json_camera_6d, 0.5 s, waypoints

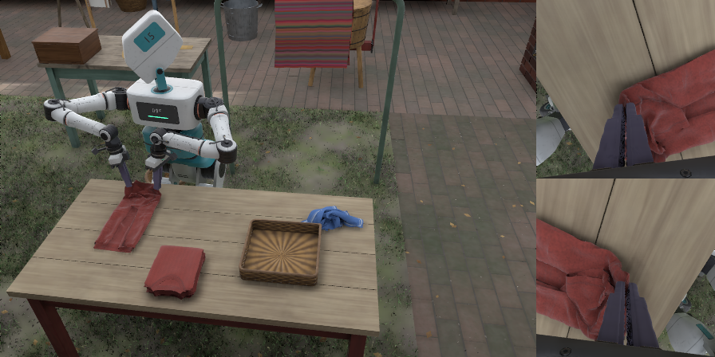R -638 23 2088, 18 85 50, -7 -50 87, 4. L -502 35 2066, -16 82 55, -36 47 -81, 4. Base. Camera 2106, -3 -80 -60
{"right": {"position": [-0.638, 0.023, 2.088], "rotation": [-0.982, 0.188, 0.031, -0.068, -0.497, 0.865], "gripper": 0.004}, "left": {"position": [-0.502, 0.035, 2.066], "rotation": [0.921, 0.321, -0.222, -0.358, 0.468, -0.808], "gripper": 0.004}, "base": [0.000, 0.000, 0.000]}

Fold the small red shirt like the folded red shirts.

{"right": {"position": [-0.648, 0.013, 2.019], "rotation": [-0.986, 0.151, 0.072, -0.008, -0.472, 0.881], "gripper": 0.006}, "left": {"position": [-0.513, 0.024, 1.997], "rotation": [0.941, 0.282, -0.187, -0.302, 0.448, -0.842], "gripper": 0.000}, "base": [0.000, 0.000, 0.000]}
